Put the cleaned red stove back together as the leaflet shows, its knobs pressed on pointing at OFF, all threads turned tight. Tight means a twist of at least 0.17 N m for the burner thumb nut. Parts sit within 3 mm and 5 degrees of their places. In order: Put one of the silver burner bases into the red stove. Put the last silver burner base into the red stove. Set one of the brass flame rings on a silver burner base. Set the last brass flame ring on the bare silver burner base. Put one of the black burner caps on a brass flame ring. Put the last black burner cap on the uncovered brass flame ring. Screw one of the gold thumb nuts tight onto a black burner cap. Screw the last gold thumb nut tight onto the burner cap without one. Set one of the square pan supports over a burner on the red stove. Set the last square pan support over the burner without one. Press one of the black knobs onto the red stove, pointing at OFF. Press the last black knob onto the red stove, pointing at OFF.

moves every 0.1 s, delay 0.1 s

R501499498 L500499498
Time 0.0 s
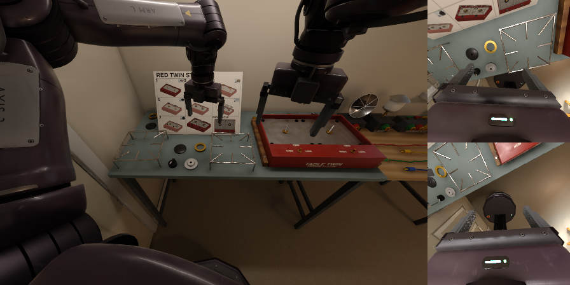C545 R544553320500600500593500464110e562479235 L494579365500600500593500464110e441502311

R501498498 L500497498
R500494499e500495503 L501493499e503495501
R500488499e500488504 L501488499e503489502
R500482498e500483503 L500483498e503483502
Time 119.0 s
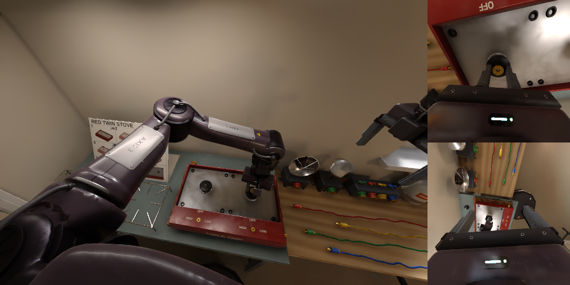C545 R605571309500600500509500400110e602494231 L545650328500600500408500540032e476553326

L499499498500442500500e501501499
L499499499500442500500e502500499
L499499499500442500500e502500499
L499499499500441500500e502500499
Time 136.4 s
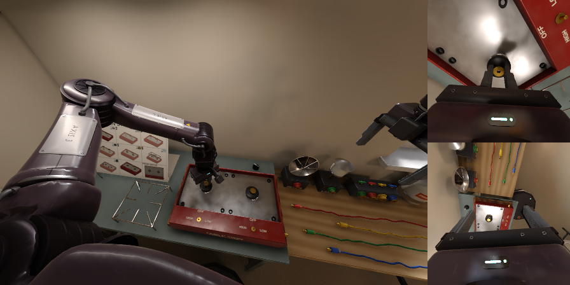C545 R605571309500600500509500400110e602494232 L493649336500600500418500443023e431541327

L500501500501556500500
L500501500500557499500e501504501
L500501500500557499500
L500501500501557499500e500502500
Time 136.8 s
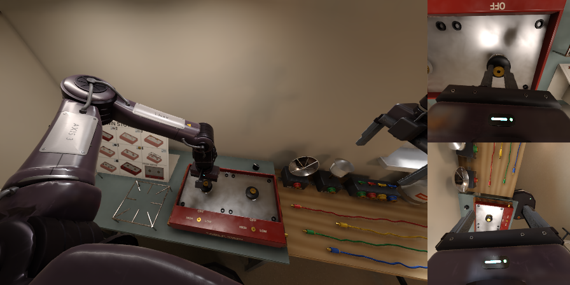C545 R605571309500600500509500400110e602494232 L493650336500600500403500525023e431541327

L500501500501557499500
L500501500500557499500e500501500
L500501500500557500500e501503501
L500501500500556500500
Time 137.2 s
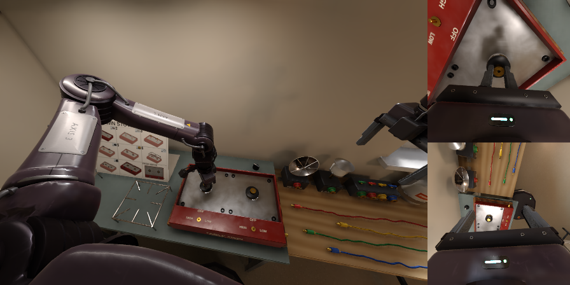C545 R605570309500600500509500400110e602494232 L493649336500600500467500595023e431540327

L500501500500556499500e500502500
L500501500500557499500
L500501499500557500500
L500501499500553500510
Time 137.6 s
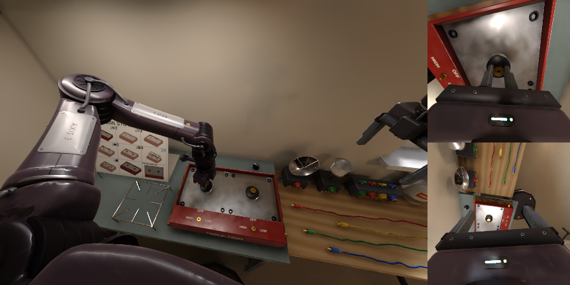C545 R605570309500600500509500400110e602494232 L493649337500600500541500591023e431539327

L500501499500533500509
L500501499500511500500
hold
L500499499500496500500
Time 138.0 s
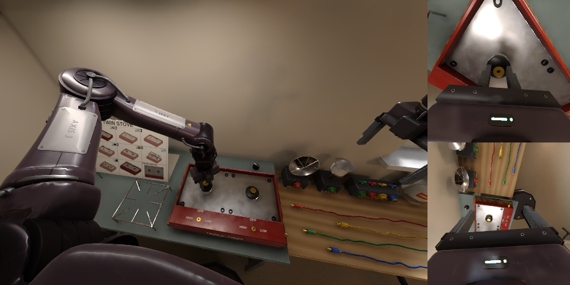C545 R605570309500600500509500400110e602494232 L493649336500600500586500551032e433537327

L499499499500475500500
L499499499500453500500
L499499499500444500500
L500499499500442500500e496510501
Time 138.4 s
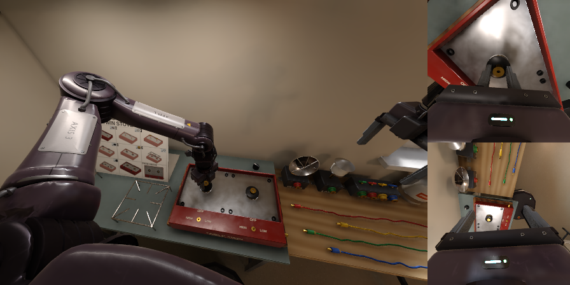C545 R605570309500600500509500400110e602494231 L493649336500600500562500578032e432539327

L500499499500442500500
L500499500501442500500
L500500499500442500500
L500499499500442500500e497509500
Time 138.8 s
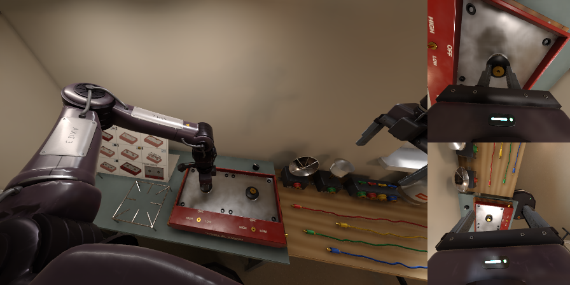C545 R605571309500600500509500400110e602494231 L493650336500600500479500598032e429545327

L499499499500442500500
L499499499500442500500
Re499500503 L499499499500441500500e499508500
L500499499500441500500
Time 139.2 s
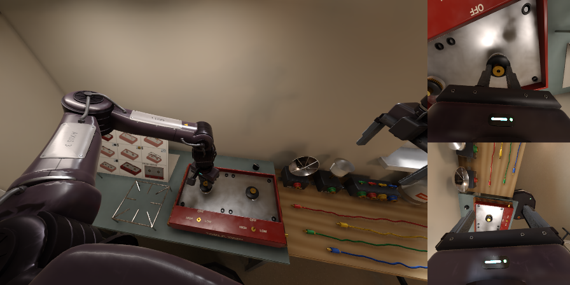C545 R605570309500600500509500400110e602494231 L493649336500600500411500545032e427549326

L500499499500442500500
L499500499500442500500
L500500499500442500500e500508500
L500499499500442500500
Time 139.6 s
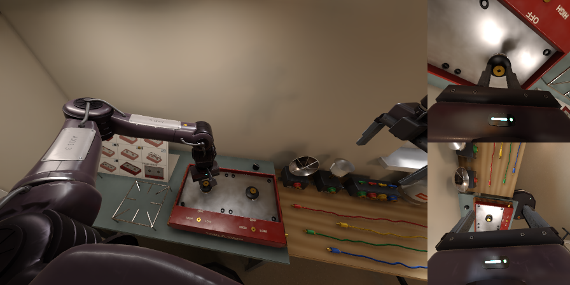C545 R605570309500600500509500400110e602494231 L493649336500600500409500458032e425553326

L500499499500442500500
L499499499499442500500e503501501
L500499499499441500500e505496502
L500499499500441500500
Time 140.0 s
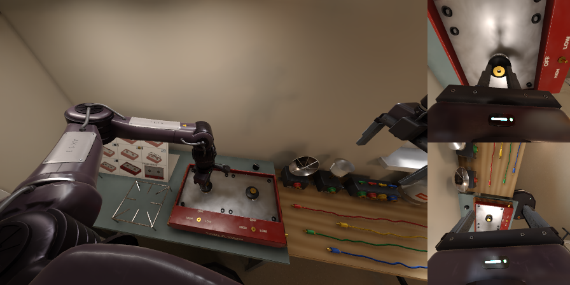C545 R605570309500600500509500400110e602494231 L493649336500600500475500403032e425555325

L499500499500442500500e503500501
L499499499500442500500e502497501
L500498499500442500500
L500499499500445500481
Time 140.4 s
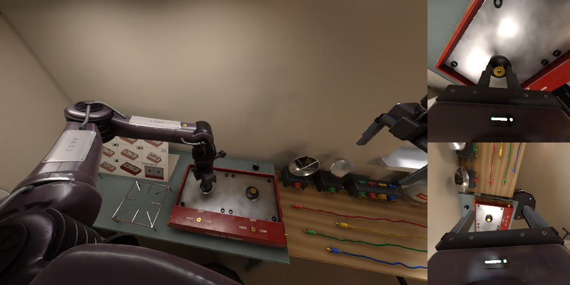C545 R605570309500600500509500400110e602494231 L493649336500600500559500420032e425554325

L500500499500466500500e503503501
L499500499
L499499499500499500500
L499499499500504500500
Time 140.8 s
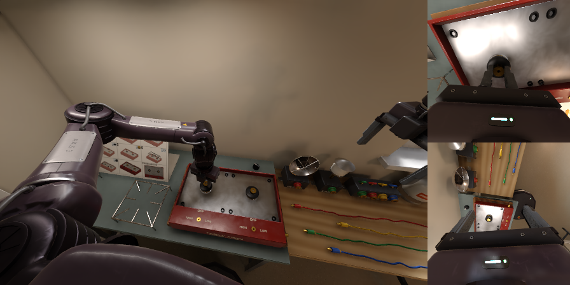C545 R605570309500600500509500400110e602494231 L493649336500600500592500460023e425555325

L499499499500525500500
L499499499500547500500
L499499499500556500500e503492501
L499499499500558500500
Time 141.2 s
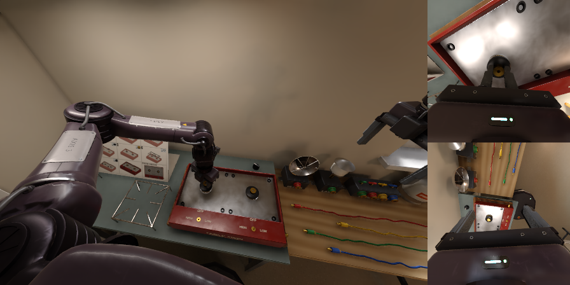C545 R605570309500600500509500400110e601494231 L493649336500600500571500430023e425554325

L499499499500558500500
L499499500500558500500e505491502
L499499500500558500500
L499499500500558500500
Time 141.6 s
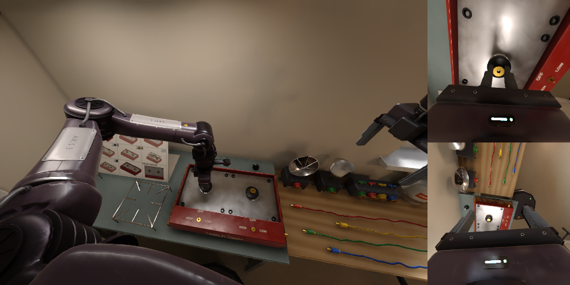C545 R605571309500600500509500400110e602494232 L493650336500600500491500400023e426551326

L499499500500559500500e506489502
L499499500500559500500
L499499500501558500500
L499499500501558500500e507490501
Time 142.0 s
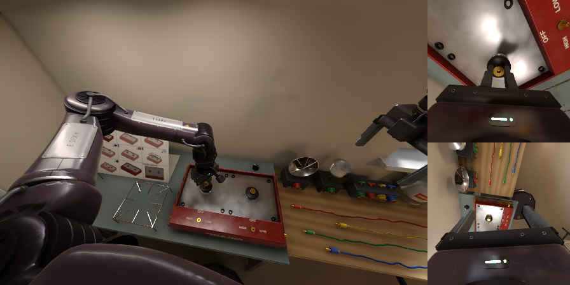C545 R605572309500600500509500400110e602494232 L493651336500600499417500445023e428548327

L499499500500558500500
L500499500500559499500
L500499500501559499500e507487500
L500499500501558499500
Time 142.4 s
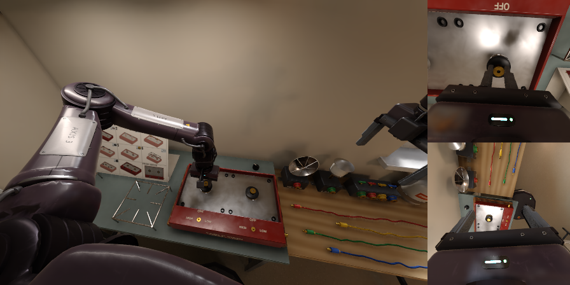C545 R605571309500600500509500400110e602494232 L493650336500600499405500530023e430543327

L500499500500558500500e504498501
L500499500500558500500
L500499500500558499500e499500500
L500499500500559499500
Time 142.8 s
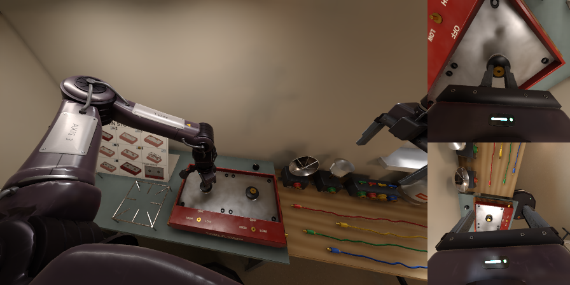C545 R605571309500600500509500400110e602494232 L493650336500600500463500593023e432540327

L500499500500559499500e500500500
L500499500500558500500e501503501
L500499499500558500500
L500499499500554499510
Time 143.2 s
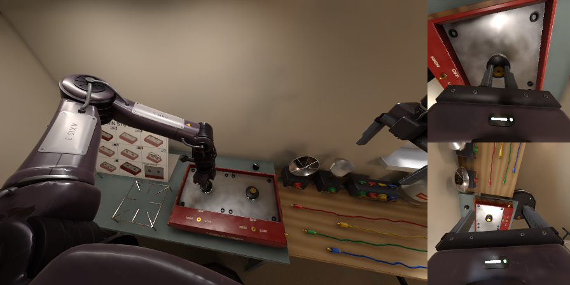C545 R605570309500600500509500400110e602494232 L493649336500600500540500592023e431540327

L500499499500534500509
L500499499500512500500
hold
hold
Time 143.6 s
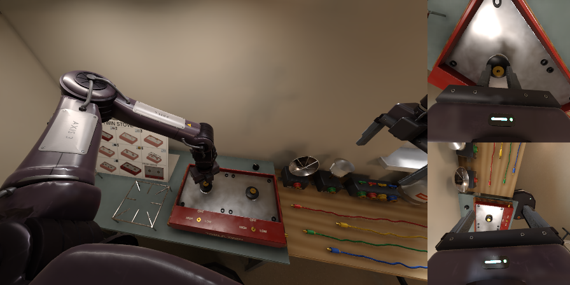C545 R605571309500600500509500400110e602494232 L493650336500600500586500550033e433538327

hold
hold
hold
L500500499500475500500
L500499499500450500500
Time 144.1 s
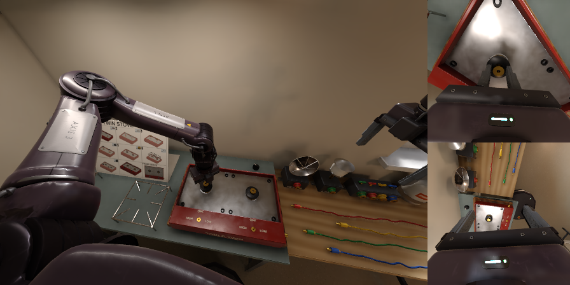C545 R605571309500600500509500400110e602494231 L493650336500600500584500555032e432538327

L499499499500442500500
L499499499500442500500e496510500
L499500499500442500500
L500499499500442500500
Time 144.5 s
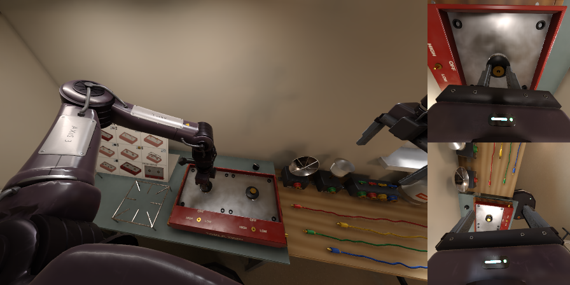C545 R605570309500600500509500400110e602494231 L493649336500600500511500599032e430542327

L500499499500441500500
L500500499500441500500e498509500
L499500499500442500500
L499499499500442500500
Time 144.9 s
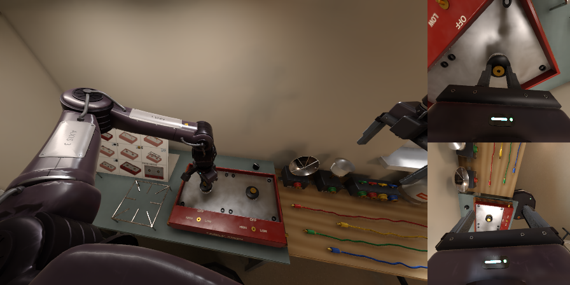C545 R605570309500600500509500400110e602493231 L493649336500600500430500571032e427546326

L499499499500442500500
L500499499500441500500e500508501
L500499499500441500500
L500500499500442500500
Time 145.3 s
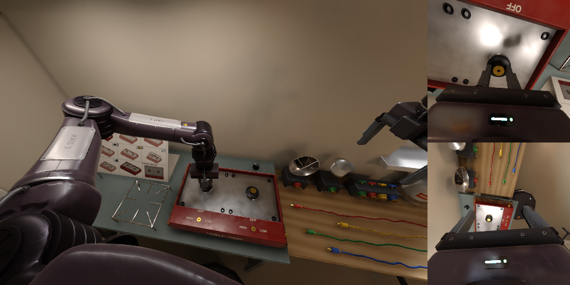C545 R605570309500600500509500400110e602494231 L493649336500600500400500501032e426551326

L499500499499442500500e500506500
L500499500500441500500
L500499499500441501500e502502501
L499499499500442500500e502498501
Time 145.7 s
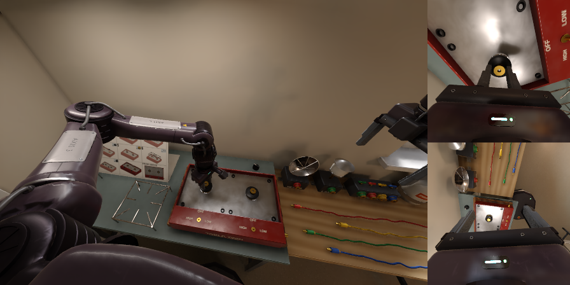C545 R605571309500600500509500400110e602494231 L493650336500600500446500416032e425555325

L500499499500442500500
L500499499500442500500e500505500
L499500499500441500500e502498501
L499499499500441500500
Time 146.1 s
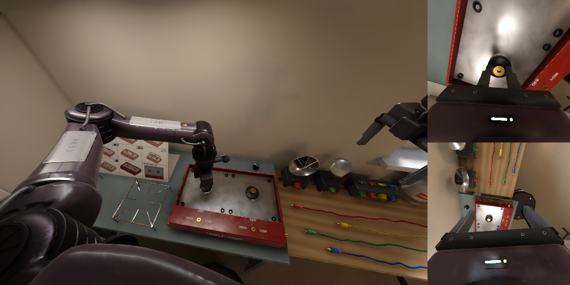C545 R605570309500600500509500400110e602494231 L493649336500600500520500402032e425555325

L500499499500442500500
L500500499500446500481e501507500
L499499499500466500500
L500499499
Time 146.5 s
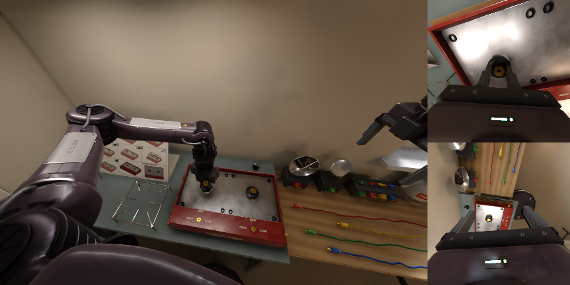C545 R605570309500600500509500400110e602494231 L493649336500600500591500458032e425557325

hold
L500499499500500500500
hold
L499499499500504500500
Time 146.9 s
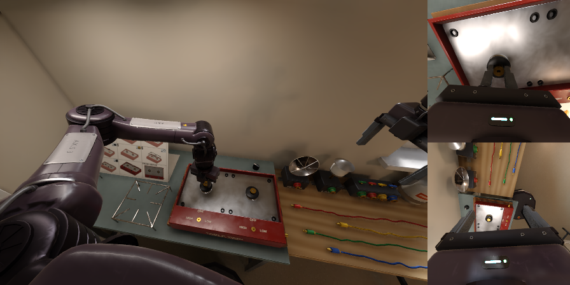C545 R605570309500600500509500400110e602494231 L493649336500600500592500462023e425557325

L499499499500525500500
L499499499500547500500e504492502
L499499499500556500500
L499499499500558500500
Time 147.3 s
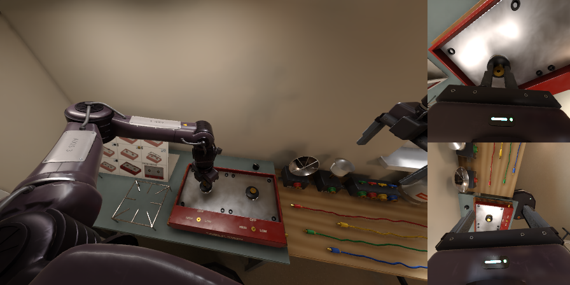C545 R605570309500600500509500400110e602494231 L493649336500600500564500423023e425555326

L499499499500558500500e505491502
L499499500500558500500
L499499500500558500500
L499499500500558500500
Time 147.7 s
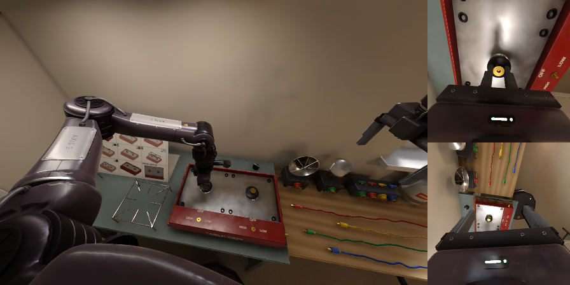C545 R605570309500600500509500400110e602494232 L493649336500600500481500402023e426551326

L499499500500559500500e506489502
Re500500504 L499499500500559500500
L499499500500558500500e505491501
L499499500500558500500
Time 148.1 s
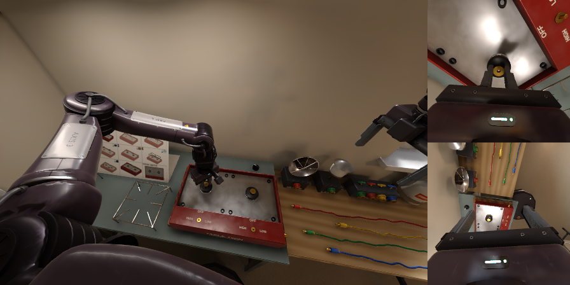C545 R605571309500600500509500400110e602494232 L493650336500600500417500444023e427549327

L499500500500559500500e506489501
L500500500501558500500
L500500500501558500500
L500500500500559500500e507487501
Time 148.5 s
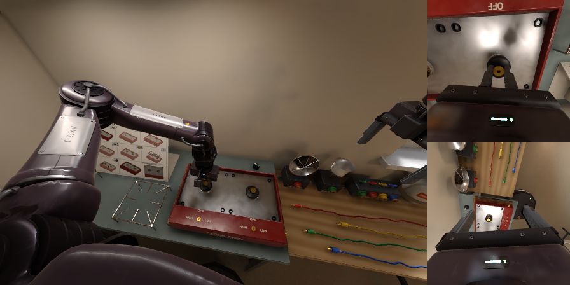C545 R605570309500600500509500400110e602494232 L493648336500600500408500539023e429543327

L500500500500558500500
L500500500500558500500e502497501
L500500500500558499500
L500500500500558499500e499502500
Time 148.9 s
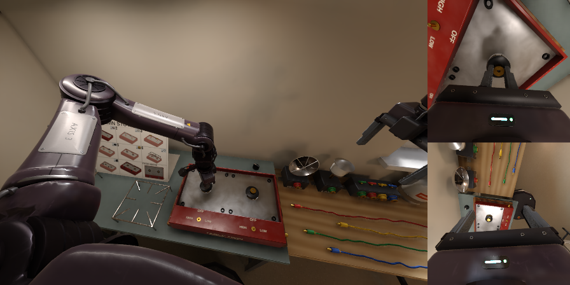C545 R605570309500600500509500400110e602494232 L493649336500600500472500596023e431540327

L500500500500559500500
L500500500500558500500e500503501
L500500499500558499500
L500500499500554499510
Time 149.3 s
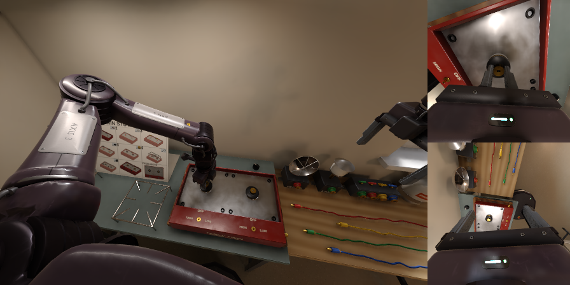C545 R605570309500600500509500400110e602494232 L493649336500600500557500582023e431540327

L500500499500534500509
L500500499500512500500
hold
hold
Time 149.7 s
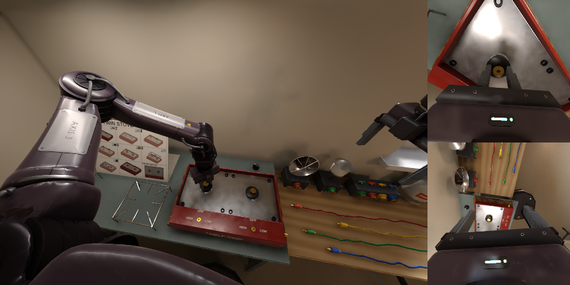C545 R605570309500600500509500400110e602494232 L493649336500600500586500552033e432538327

hold
L499499499501496500500
L499499499500475500500
L500499499500453500500
L500499499500444500500
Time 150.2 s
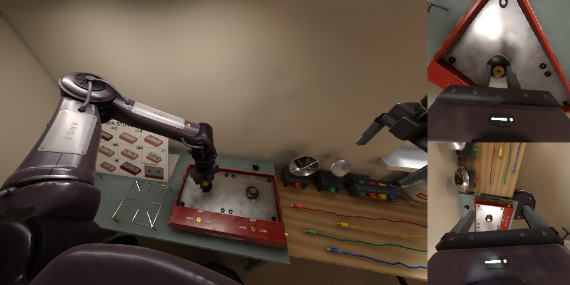C545 R605570309500600500509500400110e602494232 L493649336500600500576500565032e431539327

L500499499500442500500
L499500499500441500500
L499500499500442500500e497510500
L500499499500442500500
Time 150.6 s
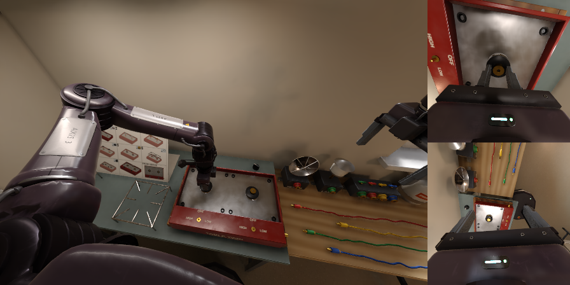C545 R605570309500600500509500400110e602494231 L493649336500600500499500600032e429545326

L500499499500442500500
L499500499500442500500e500507500
L499499499500442500500
L500499499500441500500
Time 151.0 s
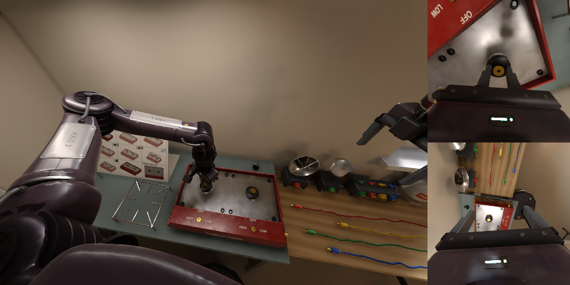C545 R605570309500600500509500400110e602494231 L493650336500600500422500562032e427549326

L500499499500442500500
L500499499500442500500
L499499499500442500500
L500500499500441500500e500506500
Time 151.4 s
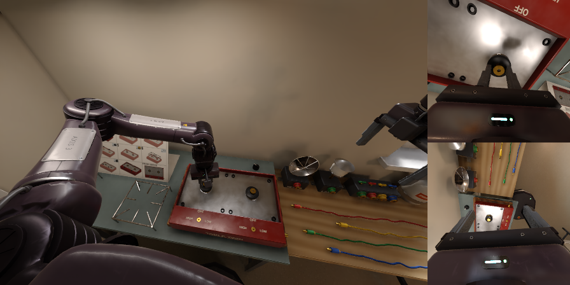C545 R605571309500600500509500400110e602494231 L493649336500600500402500478032e425553326

L500500500500442500500
L500499499500442500500e505498502
L499499499500442500500
L500499499500442500500
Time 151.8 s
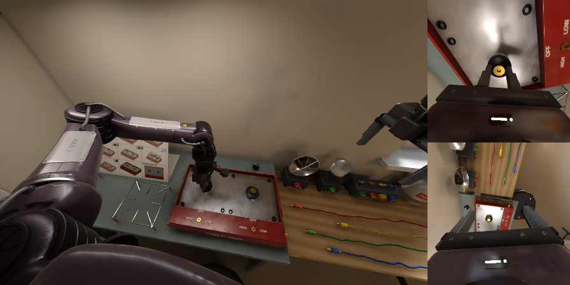C545 R605570309500600500509500400110e602494231 L493649336500600500456500410032e425554325

L499499499499441500500e502497501
L499499499499441500500
L500499500500442500500e503501501
L500500499500442500500e502498501
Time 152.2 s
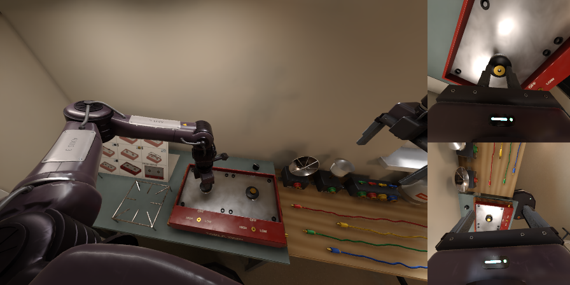C545 R605570309500600500509500400110e602494231 L493649336500600500532500405032e425555325

L500499499500446500481
L499499498500466500500e503500501
L499500499500488500500
hold
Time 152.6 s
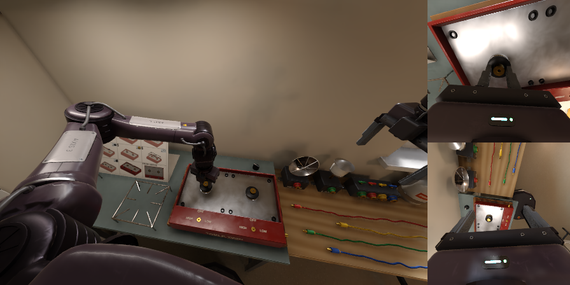C545 R605570309500600500509500400110e602494232 L493649336500600500591500458032e425555326

hold
hold
L500499500500525500500
L500499500500550500500
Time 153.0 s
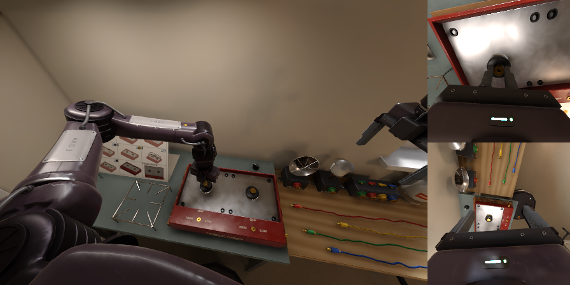C545 R605570309500600500509500400110e602494232 L493649336500600500592500462023e425554326

L500499500500558500500
L500499500500559500500e504490503
L500499500500559500500
L500499500500558500500
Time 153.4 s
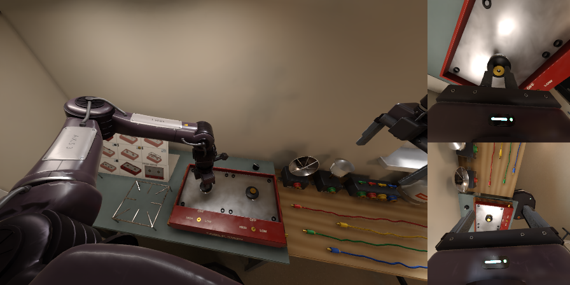C545 R605571309500600500509500400110e602494232 L493650336500600500525500403023e426552326

L500499500500558499500e504490501
L500499500500559499500
L500499500500559500500
L500499500501559500500e505489501
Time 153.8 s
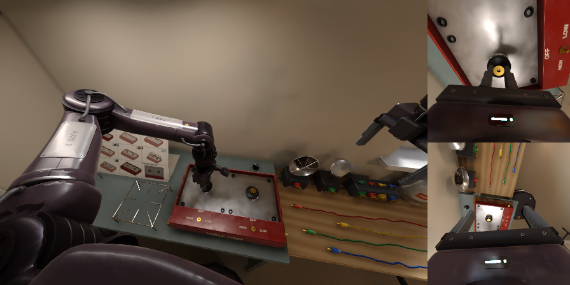C545 R605571309500600500509500400110e602494232 L493649336500600500441500419023e428548327

L500499500501559500500
L500499500501558500500
L500499500500558499500e508489501
L500499500500559499500
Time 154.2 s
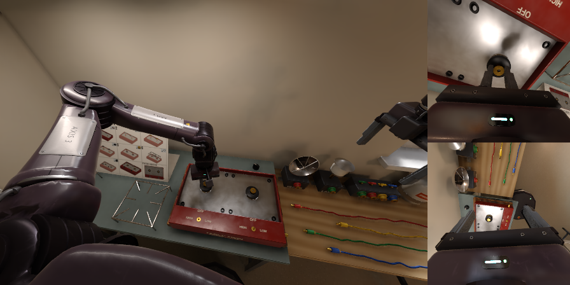C545 R605570309500600500509500400110e602494232 L493649336500600500400500495023e430543327

L500499500501559499500e504495500
L500499500501558499500
L500500500500559499500e500499500
L500500500500559499500e499502500
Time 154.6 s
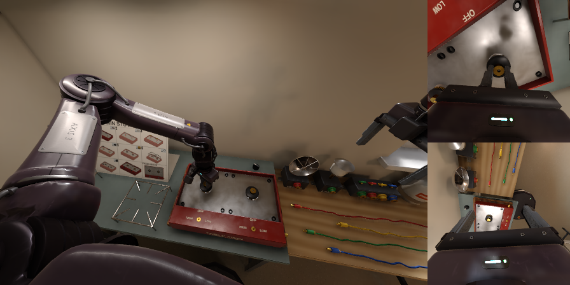C545 R605570309500600500509500400110e602494232 L493649336500600500434500575023e432540327

L500500500500558499500e501504501
L500500500500558500500e500502501
L500500500500558500500
L500500500500558499500e500501500
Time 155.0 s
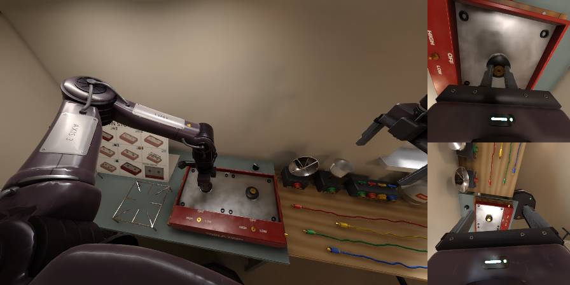C545 R605571309500600500509500400110e602494232 L493650336500600500516500599023e432540327

L500500500500559500500
L500500500500555500510
L500500500500534500508
hold
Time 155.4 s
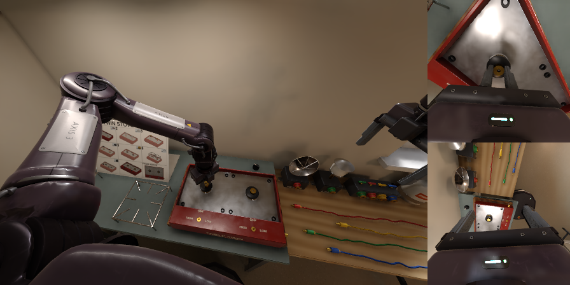C545 R605571309500600500509500400110e602494232 L493650337500600500583500555023e432539327

hold
L500500499500500500500
L499499498
L499499498500496500500
